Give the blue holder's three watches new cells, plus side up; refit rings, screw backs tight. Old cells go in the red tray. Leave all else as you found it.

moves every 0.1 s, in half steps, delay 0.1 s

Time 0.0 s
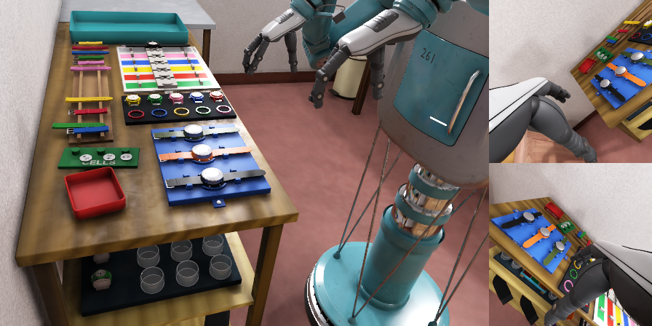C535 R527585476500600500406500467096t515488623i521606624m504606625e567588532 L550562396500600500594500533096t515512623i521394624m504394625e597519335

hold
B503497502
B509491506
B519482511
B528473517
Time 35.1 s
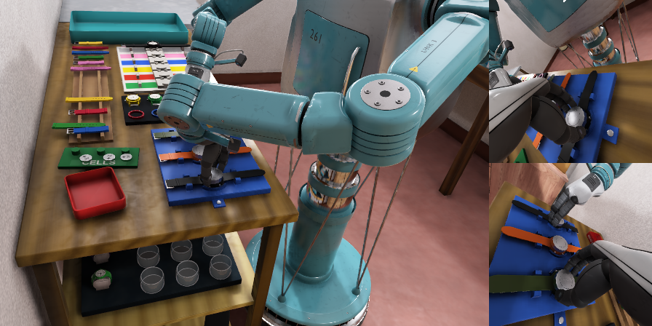C535 R483616451500600500480500402037t515520624i524572625m506573625e483573547 L497616408500600499480499402037t515480624i524428625m506428625e555556359

R498500500500396500500 L500502500502396502500
R498500500500398500500 L500502498500396502500
R500502500500402500500 L502502500502402500500
R500502500500404500500 L502502502502406500500e553536493
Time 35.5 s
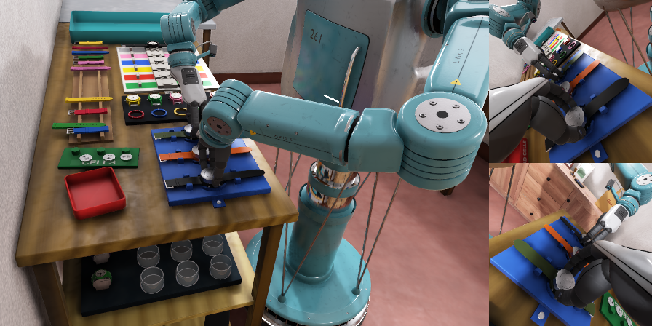C535 R483616451500600500543500410037t516520624i524572625m506572625e477568542 L497616408500600499543499410037t515479624i524428625m506428625e566556352

R500500498500416498500t500511498i499495499m500495499 L502502500502418500500t501489498i499505499m500506498e547562510
R500500498500444500500t500502500i500499500m500499500 L500502498502444500500t500498500i500501500m500501500
R500500500500472500500t500499500i500501500m500501500 L498502498500470500500t500501500i500499500m500499500
Rt500499500i500501500m500502500 L498500498t500501500i500499500m500499500
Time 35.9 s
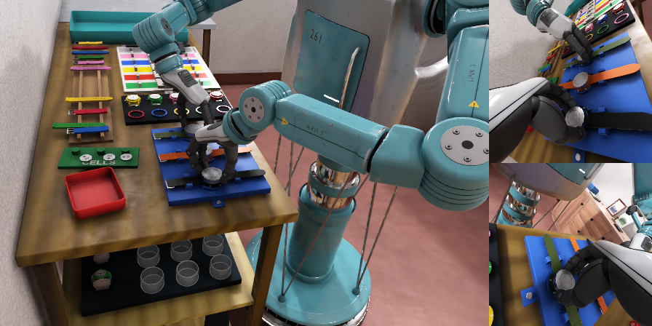C535 R483616451500600500586500448039t516519624i524573625m506573625e473567529 L497616408500600500586500448039t514481624i524427625m506427625e575564352

Rt500499500i500502500m500502500 Lt501502500i500498500m500498500
Rt500498500i500503500m500503500 Lt501502500i500497500m500498500
Rt499495500i500506500m500506500 Lt501506500i500494500m500494500
Lt500505500m500495500
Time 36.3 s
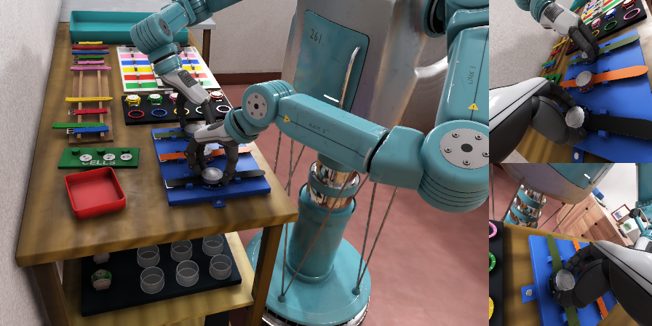C535 R483616451500600500587500450043t516517624i524575625m506575625e473567529 L497616408500600500587500451043t515482624i524425625m506425625e575564352

Lt500503500
hold
R500500500500504500500 L500500500500504502500
R500500500500514500500 L500500500500514502500
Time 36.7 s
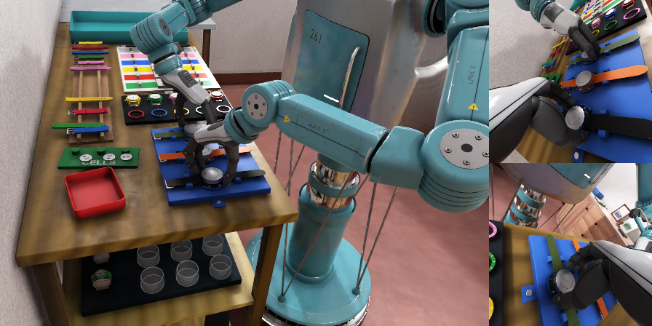C535 R483616451500600500587500450052t515513624i524580625m506580625e473567529 L497616408500600500587500450052t515487624i524420625m506420625e575564352

R500500500500534500500 L502500500500534500500
R500500500500562500500 L502500500500562498500
R500500500500582500500 L498500500498582498500
R500500500500594500500 L498498500500596500500
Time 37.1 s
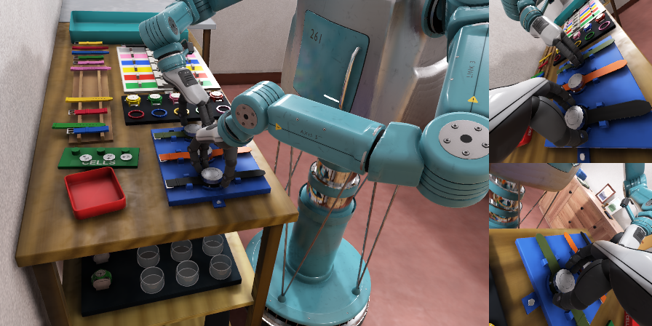C535 R483616451500600501566500425052t515513624i524580625m506581625e474567535 L498616408500600500567500426052t515487624i524420625m506420625e573561351

R502500500500600500500e535524555 L500498502500602500500
R502498500498606500500e547544540 L500498502502606500500
R500500500498610500500 L500500502502610500500
R498498500498594500500t500507500i500495500m500495500 L498498502500594500500t500494500i500505500m500505500
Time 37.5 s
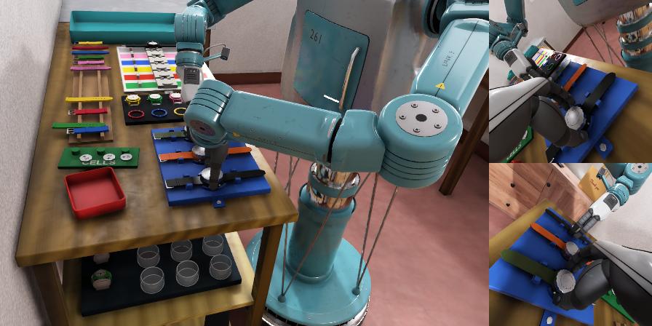C535 R483616451500600500499500400052t515513624i524580625m506581625e481572546 L497616408500600500500500400052t515487624i524420625m506420625e561559357

R498498500500562500500 L500498502500562500500
R498500498500534500500i500495500m500495500 L500500500500532500500m500505500
R500502498t500504500i500495500m500495500 L500502498498512500500t500496500i500504500m500505500
R500502500500494502500t500499500i500495500m500495500 L500502500498494502500t500501500i500504500m500505500e503494494
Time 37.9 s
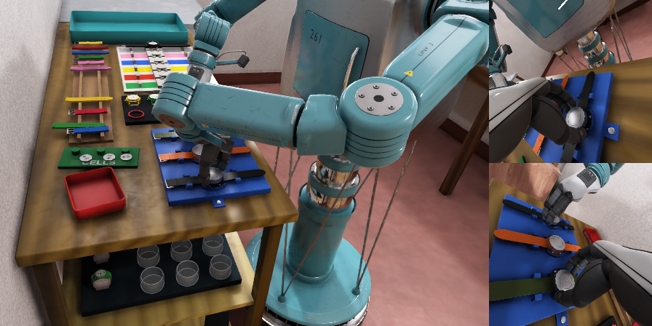C535 R483615451501600500460500408041t515518624i524574625m506574625e488579545 L497616408500600500460500408041t515481624i524425625m506426625e549558365

R500502500502474500500t501503500i500499500m500499500 L500502500500476500500m501500500e518496482
R500502500502448500500t501511498i499497499m500498499 L500502498500448500500t500496499i499500500m500501499
R500502500500418500500t501519496i499495499m500495498 L500502498500418500500t501487498i499502500m500504499
R500500500500400500500t500518496i499494499m500493498 L500500500500400500500t502481497i499506499m499508498
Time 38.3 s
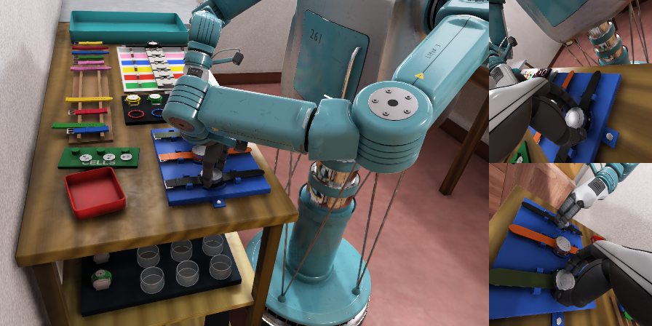C535 R483616451500600501485501401038t516520624i524573625m506573625e485576546 L497616408500600499485499401040t515482624i524427625m506426625e553557362

R500500500500396500500t500518496i499491498m500491497 L500500500500396500500t502482497i499508499
R500500500500398498500e472486452 L502502500500398500500i499509498m500510497
R500500500498402498500t499517496 L502502500502402500500t502483496i499510498e559516479
R500500498498404498500t499516497i499492499m500492498 L502500502502406500500t502485497i499509499m500510498e556552503
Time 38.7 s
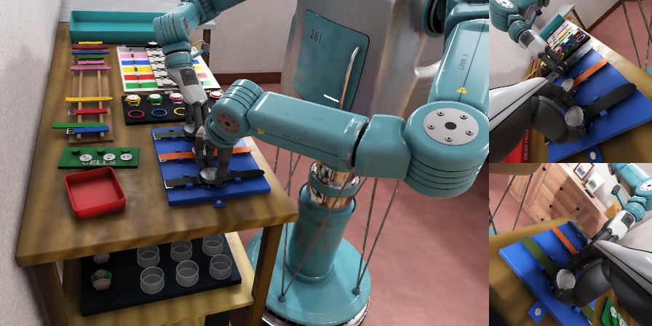C535 R483616451500600500562500422037t516521624i524572625m506573625e476569538 L497616408500600499562499422037t515479624i524427625m506427625e571560352

R500500498500424500500t500507499i500497500m500496500 L500500500502426502500t501493499i500504500m500504499
R500498498500454500500t501500500i500501500m500501500 L498500498502454502500t500499500i500499500m499500500
R500500500500480500500t500499500 L498500498500478500500t500501500i500498500m500498500
R500500500t500499500i500502500m500502500 Lt500501500i499498500m500498500
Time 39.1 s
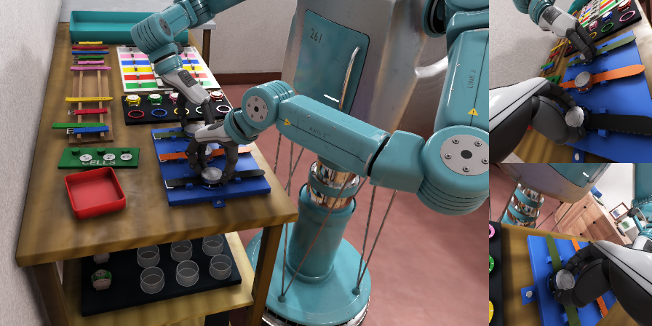C535 R483616451501600500587499450040t517519624i524574625m506574625e474568529 L497616408499600500587501450040t514480624i524426625m506425625e576567353

R500500500500498502500t499499500i500502500m500502500 L500500500t500502500i499498500m500498500
Rt499497500i500504500m500504500 Lt500503500i500496500m500497500
Rt499494500i500505500m500505500 Lt501506500i500494500m500495500
Rt499495500 Li500496500m500497500
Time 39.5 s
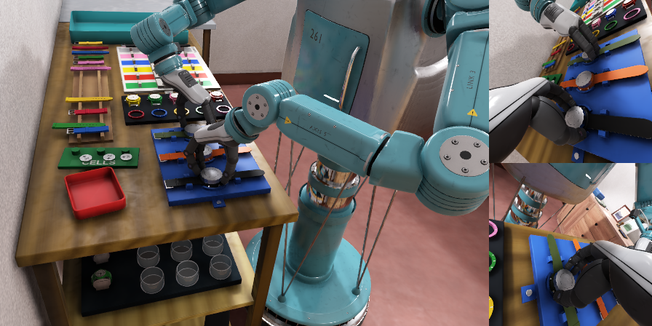C535 R483616451500600500587500451045t516517624i524577625m506577625e474568529 L497616408500600500587500451045t514483624i523423626m506422626e576567353

Rt499497500 Li500498500m500498500
Ri500501500
R500500500500510500500m500501500 L500500500500508500500
R500498500500522500500 L500500500500520500500
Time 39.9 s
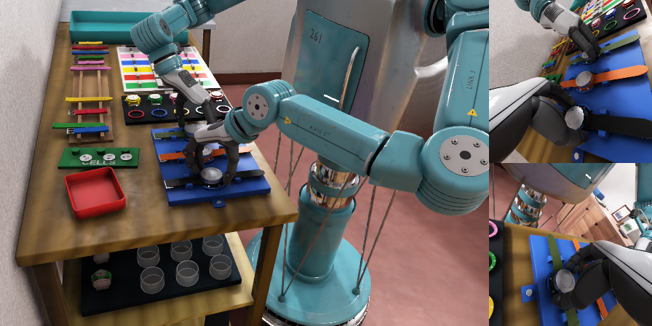C535 R483616451500600500587500450052t515513624i524580625m506580625e474568529 L497616408500600500587500450052t515487624i523420626m506420626e576567353

R500500500500548500500 L502500500500548500500
R500502500502576500500 L500500498498578500500
R500500500500596500500 L498498500500596500500
R500498500498606500500 L498498500500604500500
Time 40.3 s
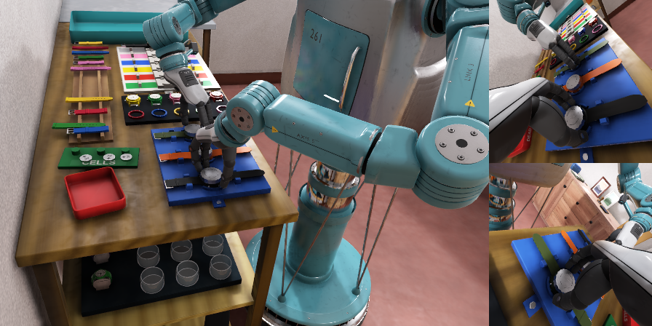C535 R483616451499600501559501420052t515513624i524580625m506581625e476569536 L497616408500600499560499420052t515487624i523420626m506419626e573563353

R502500502498608500500 L500498502500610500500
R502500500500608498500 L500498502500612500500
R500500498498602500500t500504500i500496500m500496500 L500500502502602500500t500495500i500504500m500504500
R498498498498574500500t500505500i500495500m500491500 L500500500500572500500t500494500i500505500m500505500
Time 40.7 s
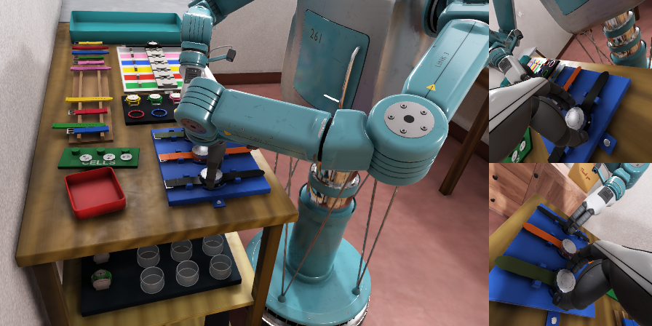C535 R484616451500600501487501401052t515513624i524580625m506580625e482572547 L497616408499600500486500401052t515487624i523420626m506420626e558561360

R498498500500542500500t500505500i500495500m500495500 L500500500500542500500i500505500m500505500
R498500500500518500500t500504500i500495500m500495500 L500500500t500496500i500505500m500505500
R500502500500500500500t500504500i500496500m500497500 L500502500498500500500t500496500i500505500m500505500
R500502500500482500500t499500500i500501500m501500500 L500502500498480500500t500497500i500501500m500501500
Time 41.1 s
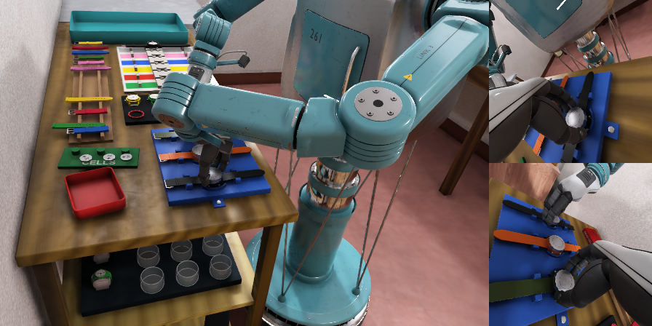C535 R483615451500600500461500408040t515518625i524573625m506573625e487578545 L497616408500600500461500408040t516482625i524427626m506426626e550559366

R500504500502458500500t500507499i499498500m500498499 L500502500500458500500t500490498i500503499m500503498e532502472
R500504500502426500500t501514497i499494499m500495498 L500502500500426500500t501483496i499506498m500507497
R500500500500402500500t501518496i499492498m500492497 L500502500500404500500t502483496i499507498
R498500500498394500500m500492498 L500500500502394500500t503482497i499509499m500510498
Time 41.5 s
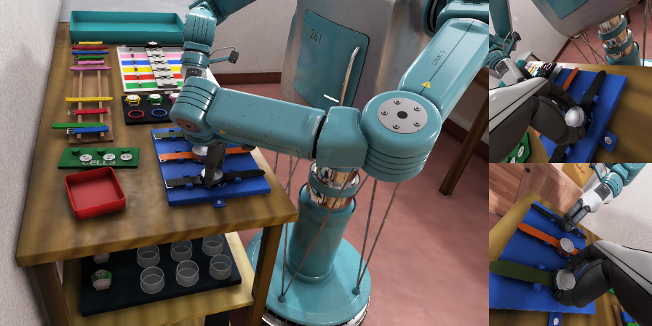C535 R483616451500600501498501400038t516520624i523573625m506573625e483573546 L497616408500600499498499400037t514479624i524427625m506427625e556560360

R498500500498394500500t500517496i499491498m500491498 L502500500502394500500
R500498500500396500500 L502500500502396500500e569528483
R500498498500396498500 L502500502502398500500t501484496i499509498e565564511
R500498498500418498500 L500500500502418500500t501485497i499508498m500508498e547566524
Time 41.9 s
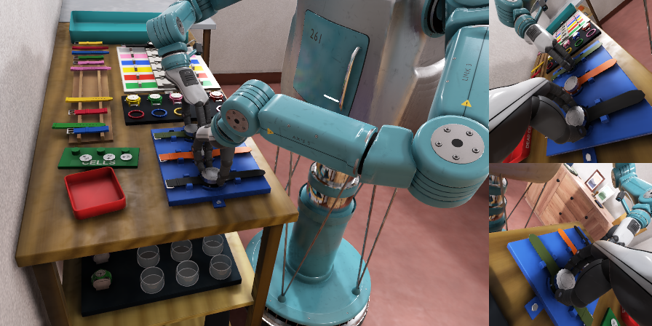C535 R483616451500600500574500432037t515521624i524572625m506572625e474567534 L497616409500600500573500432037t516479624i524428626m506427625e575567354

R500498500500452500500 L498500498500450500500t501487497i499507498m500507498
R500500500500480500500 L498502500500478500500
L500502500
R500500500500498500500 Lt501484497i499507499
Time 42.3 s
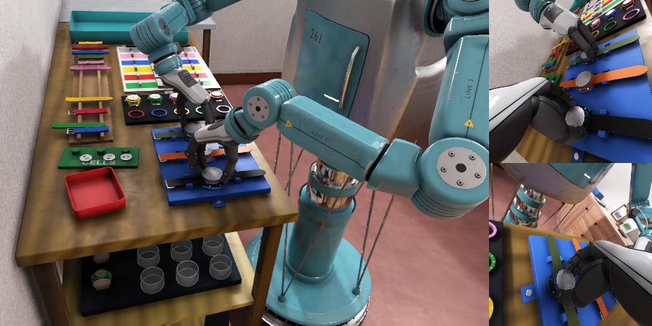C535 R483616451501600500587499451037t515521624i524572625m506572625e473566529 L497616408500600500587500451037t516480624i524428625m506428625e578572356

Lt502482496i499508499m500508498
hold
hold
Lt501484496
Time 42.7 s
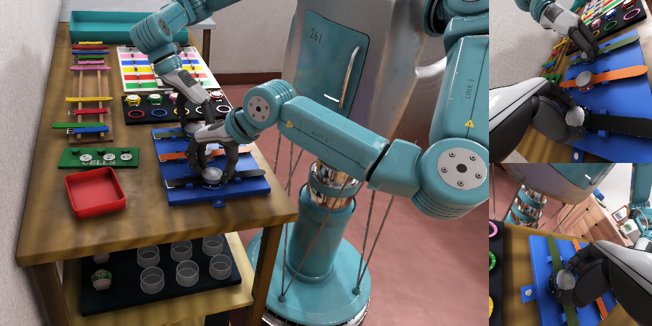C535 R483615451500600500587500451037t515521624i524572625m506572625e473566529 L497616408500600500587500451037t516479624i524428625m506427625e578572356

Lt501484497
Lt501485497m500507498
Li499508498
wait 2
Rt500511498i500494499m500494498 L500502500500498500500t501490498i499505499m500505498
Rt500503500i500499500m500498500 Lt500498500i500501500m500501500
Rt500499500i500501500m500501500 Lt500501500i500499500m500499500
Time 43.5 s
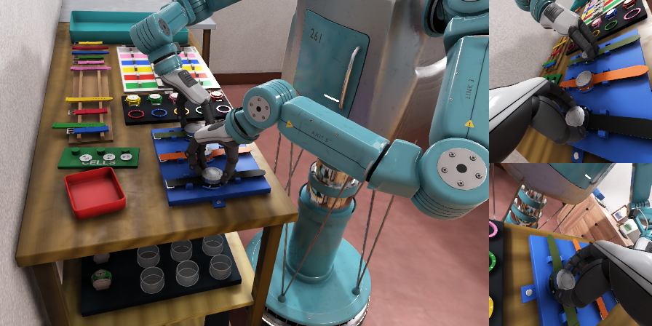C535 R483615451500600500587500451037t515520624i524572625m506572625e473566529 L497616408499600500587501451037t516480624i524428625m506427625e578572357

R500502500t500499500i499502500m500502500 Lt500501500i500498500m500498500
Rt500499500i500502500m500502500 L500502500500502500500t500501500i500498500m500498500
R500500500500504500500t500498500i500503500m500502500 L500502500500504500500t500502500i500498500m500497500
R500500500500518500500t500495500i500505500m500505500 L500502500500518500500t500506500i500494500m500493500
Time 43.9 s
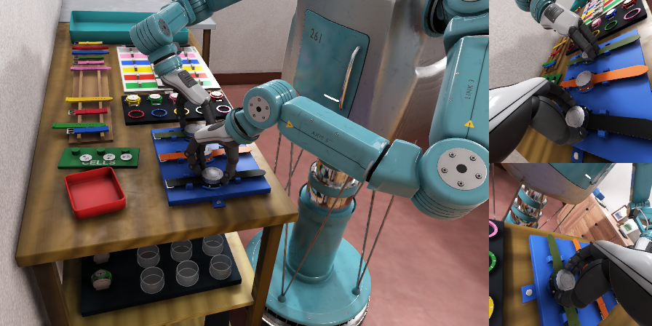C535 R483616451500600500587500451042t515518624i524575625m506575625e473566529 L497616408499600500587501451041t516482624i524425625m506426625e578572357

R500502500500538500500t500496500 L500502500500538500500t500505500i500495500m500493501
R500502500500566502500 L500502500498566500500t500503500m500493501
R500500500500586500500 L500500500498586500500m500499500
R500498500498580500500m500501500 L500498500500582500500
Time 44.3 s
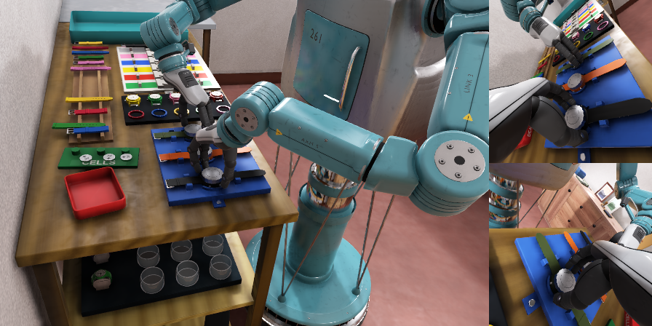C535 R483616451499600500565501424050t515514624i524579625m506579625e474567535 L497617408500600499565500424052t516487624i524420625m506418625e576569355

R500498500498562500500t500504500i500498500m500497500 L500498502502564500500t500496500i500503500m500503500
R502500500500534500500t500506500i500496500m500495500 L500498500502534500500t500494500i500505500m500508500
R500500500i500496500 Lm500510500
R500500500500502498500t500504500i500496500m500495500 L500500500498502500500t499496500i500505500m500505500
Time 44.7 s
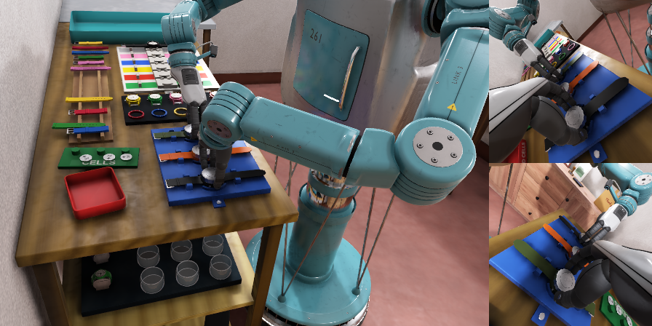C535 R483616451500600500532500405043t515518624i524577625m506576625e478567544 L497616408499600500533501405044t516483624i524424625m506424625e568567357

Rt500504500i500496500m500495500 Lt499496500i500505500m500501500
R500500500500502500500t500499500i500496500m500499500 Lt500499500i499500500m500501500
Rt500501500i500501500 Lt501494499i499501500m500504499
Rt500506499i500499500m500498499 Lt501489498i499504499m500507498
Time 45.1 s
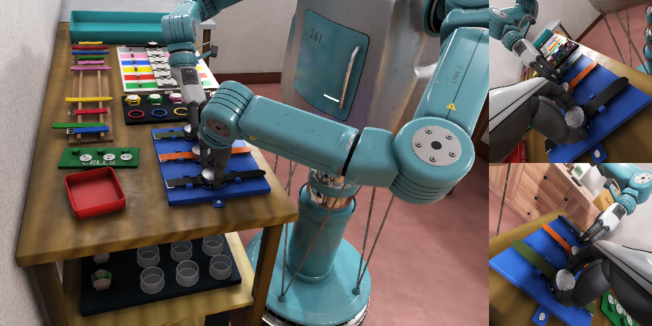C535 R483616451500600500531500405041t515518624i524573625m506574625e478567544 L497616408500600500532500405039t515481624i524426625m506427625e568566357

Rt501512498i500497500m500495499 Lt501488498i500506499
Rt501514497i499494499m500493498 Lt501487498i500507499m500508498
R500498500t501512498 L500498498m500508498
R500494500t501513498i499494499m500492498 L500494498
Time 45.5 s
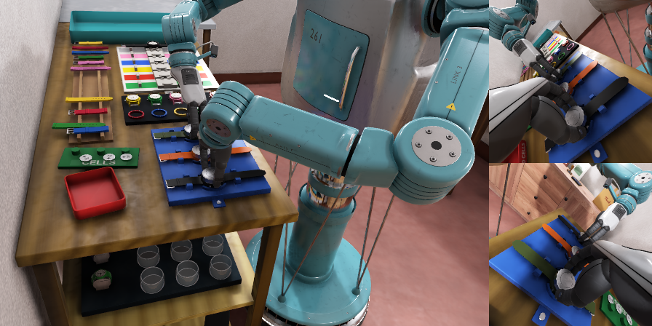C535 R483616451500600500531500405038t515521624i524573625m506573625e478567544 L497616408500600500532500405037t516480624i524428625m506428625e568566357

R500494500 L500492500i499506499
R500496500
hold
hold
hold
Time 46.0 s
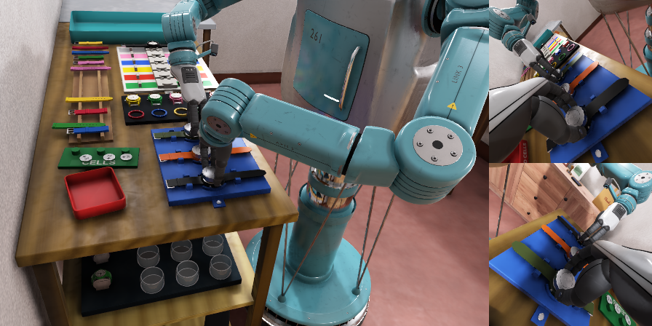C535 R483615451500600500531500405037t516521624i524573625m506573625e478567544 L497615408500600500532500405037t516480624i524428625m506428625e568566357

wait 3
R506490501 L504490501
R514480504 L512482504
R533484510 L531484510
R552496519 L552496519
R566504523 L568504523
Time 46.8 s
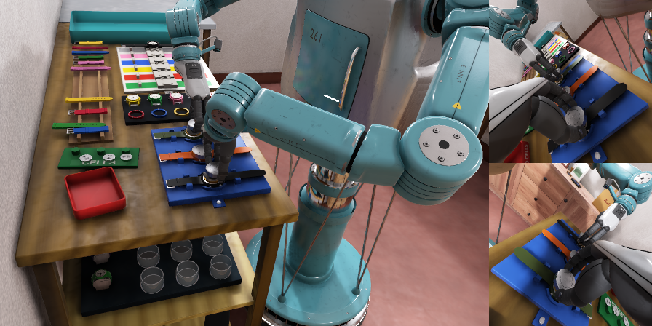C535 R486612452500600500531500405037t516521624i524573625m506573625e478566545 L500613409499600500532500405037t516480624i524428625m506428625e570565355

R568506523 L569506525
R556510519 L558510520
R540514515 L540516515
R521516507 L521518509
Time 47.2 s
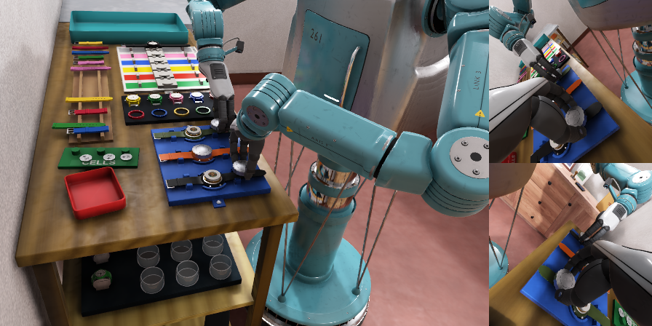C535 R499613456500600500531500405037t516521624i524573625m506573625e481568549 L514614414499600499532500405037t516480624i524428625m506428625e579567352

R508516503t500510498i500496499m500495499 L508516503t500490498i499504499m500506499
R500510500t500503500i500498500m500498500 Lt500497500i500502500m500502500
R500504500t500499500i500501500m500501500 L498504500t500501500i500499500m500499500
Rt500499500i500501500m500501500 Lt500501500i500499500
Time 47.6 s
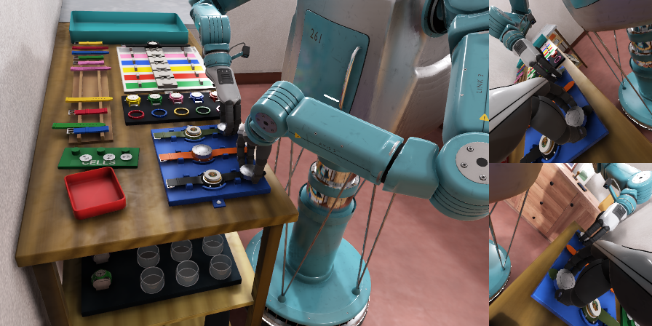C535 R502616457500600500531500405038t515520624i524573625m506573625e482569550 L516617415500600500532500405038t516480624i524428625m506428626e581568352

Rt500499500i500502500m500502500 Lt500501500i500498500m500498500
Rt500498500i500503500m500502500 Lt500502500i500497500m500497500
Rt500495500i500505500m500504500 Lt500505500i500495500m500494500
Rt500496500i500503500 Lt500504500m500496500
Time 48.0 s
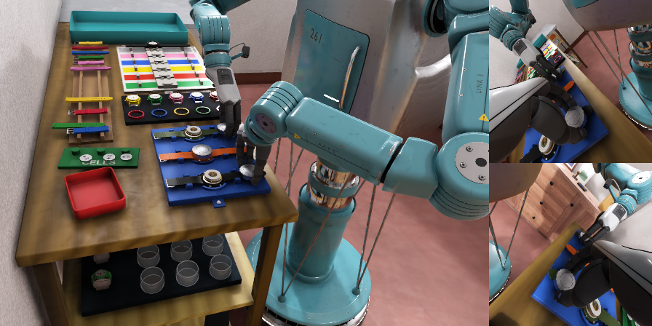C535 R502616457500600500531500405042t515518625i524576625m506575626e482570550 L516617415500600500532500405042t516482625i524425625m506425626e581568353

Lt500502500
hold
R500498500 L500496500
R500486500 L500484498
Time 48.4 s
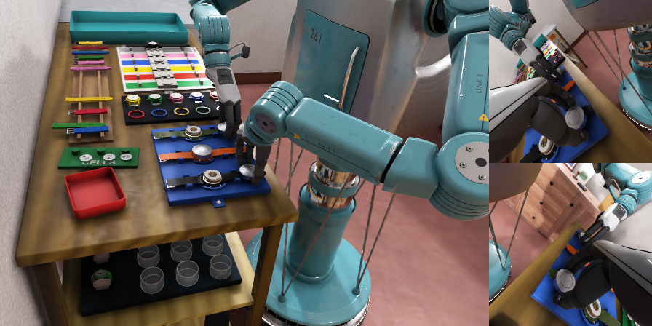C535 R502616457500600500531500405049t515515625i524579625m506579626e482570550 L516617415500600500532500405049t515486625i524421625m506421626e581568353

R498472498t500499500i500501500m500501500 L501470496
R495472489500506500500 L498472488500492500500
R491480479500514500500m500501500 L495480473500484500500
R486490468500524500500i500501500 L494490457500472500500
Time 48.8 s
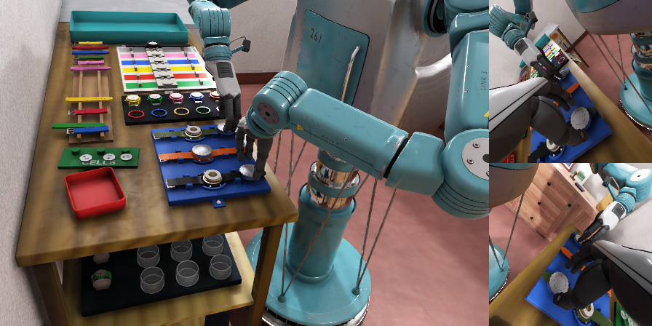C535 R502612456500600500529500404050t515514625i524579625m506579626e481569549 L516612413500600500536500407049t515486625i524421625m506421626e581566351

R483496459500532500500 L493496447500466500500
R482500455500534500500 L493500443502462500500
R480500453500534500500 L493498445500464500500
R480500453500534500500 L494500457500472500500
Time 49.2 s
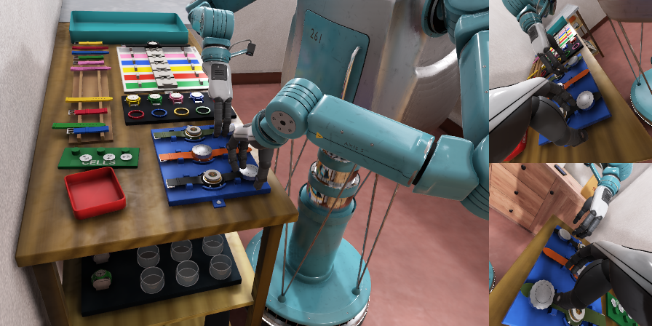C535 R497611446500600500504500400051t515514625i524580625m506580626e481575540 L514611400500600500560500420049t515486625i524421625m506421626e590563348

R482500453500536500500 L495498473500482500500
R480500455500536502500 L498500488
R482500455500534502500
R481500457500532500500
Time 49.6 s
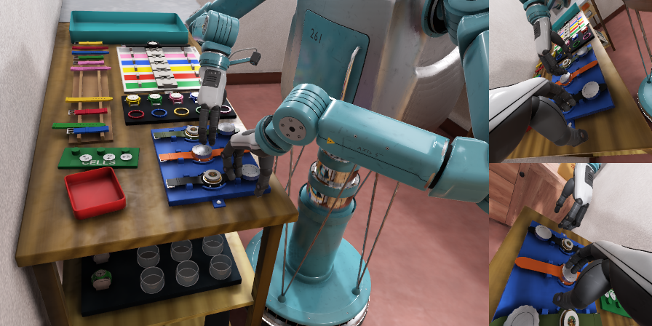C535 R494611438500600500481501402051t515514625i524580625m506580626e482579532 L514611397500600500566500425049t515486625i524421625m506421626e592562347

R483500461500528500500 L500500500
R488500470498522502500
R492500481498514502500
R497500490500506500500
